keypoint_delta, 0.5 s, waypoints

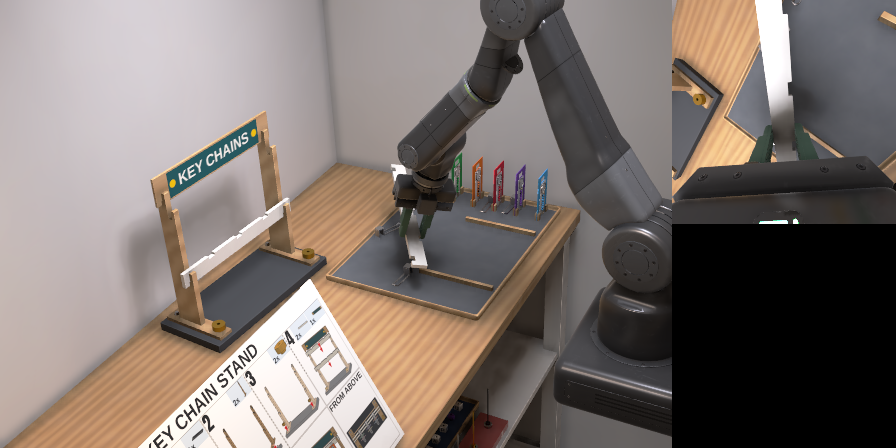R 70 1011 1663, -26 95 15, 96 24 12, 29. Base. Camera 1107, -4 51 86, 100 8 0

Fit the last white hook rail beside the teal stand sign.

R492466486464473517427464556 B500500500
